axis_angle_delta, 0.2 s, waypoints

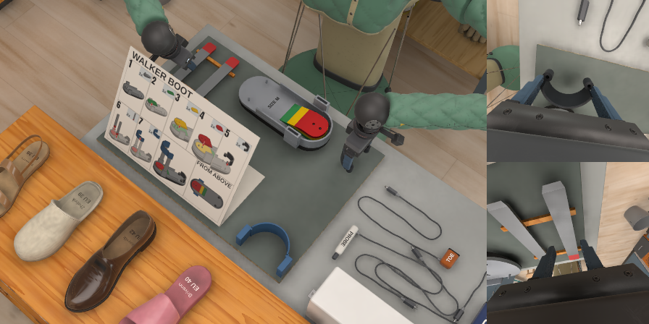R 604 -277 72, -42 6 -91, -15 -99 0, 48. L 617 282 77, 0 0 -100, 99 -15 0, 90. Camera 1565 444 1673, -42 -22 -88, -51 86 2

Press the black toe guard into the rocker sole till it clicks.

right position: -0.1 0.0 0.0; rotation: 0.15 -0.64 -0.75 0.2
left position: -0.8 -3.0 4.3; rotation: 0.70 0.06 -0.71 0.6; gripper: 8.0
